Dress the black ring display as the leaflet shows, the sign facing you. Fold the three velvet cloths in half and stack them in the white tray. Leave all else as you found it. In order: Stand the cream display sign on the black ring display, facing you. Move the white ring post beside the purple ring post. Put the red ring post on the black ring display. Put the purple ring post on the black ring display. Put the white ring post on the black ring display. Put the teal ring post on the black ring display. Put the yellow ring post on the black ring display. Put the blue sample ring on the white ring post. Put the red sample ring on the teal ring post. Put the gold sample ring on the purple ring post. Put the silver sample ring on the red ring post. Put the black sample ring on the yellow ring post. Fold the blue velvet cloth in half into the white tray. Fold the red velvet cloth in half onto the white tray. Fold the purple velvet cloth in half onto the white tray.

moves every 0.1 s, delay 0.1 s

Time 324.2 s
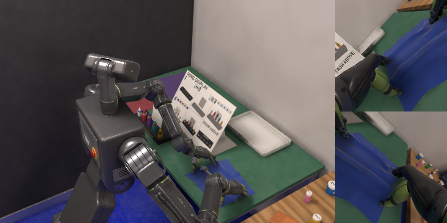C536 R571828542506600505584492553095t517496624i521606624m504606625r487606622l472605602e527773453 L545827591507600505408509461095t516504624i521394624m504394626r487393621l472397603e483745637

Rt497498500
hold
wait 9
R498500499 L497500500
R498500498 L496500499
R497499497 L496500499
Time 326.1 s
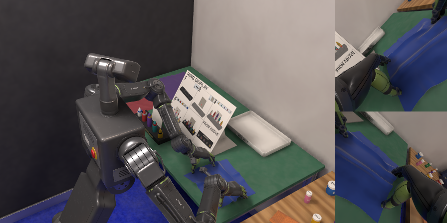C536 R570828540506600505584492553096t514494623i521606624m504606625r487606622l472605602e525773451 L544827590507600505408509461095t516503624i521394624m504394626r487393621l472397603e482746637

R499499500t501499500
Lt500504499
Rt502499500 L497500500
Lt501503500
Lt501503500
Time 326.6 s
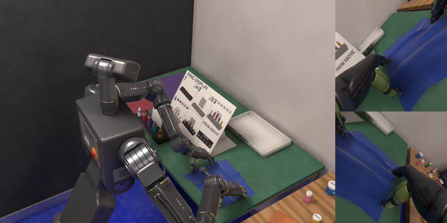C536 R570828540506600505584492553096t514494624i521606624m504606625r487606622l472605602e525773451 L543827590507600505408508461095t516504624i521394624m504394626r487393621l472397603e482746637

Rt502498500
hold
R498499500500500500500
Rt502499499 Lt501504499
hold
R499499501
hold
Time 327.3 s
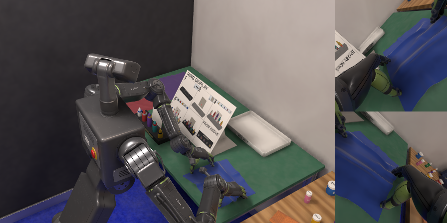C536 R570829540506600505584492553096t517492623i521606624m504606625r487606622l472605602e525773451 L542827590507600505408509461096t516505624i521394624m504394626r487393621l472397603e482746637

Rt500499500
Lt500503499
hold
Rt499500500
R499498500
R499494500
R500488501t499498500 L498500500
R501482502499500500500t499496500
R505481504 L497500499
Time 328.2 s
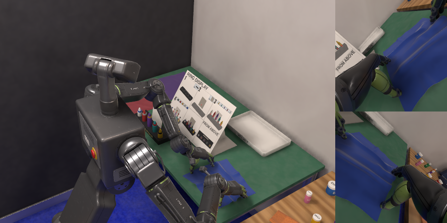C536 R570826540506600505584492553096t516491623i521606624m504606625r487606622l472605602e525773451 L542827590507600505408509461096t516505623i521394624m504394626r487393621l472397603e482746637

R514486510
R522492517500501500500
R527496521500502500500 L498501500
R529498521500502500500 L497501499
R529498521501502499500
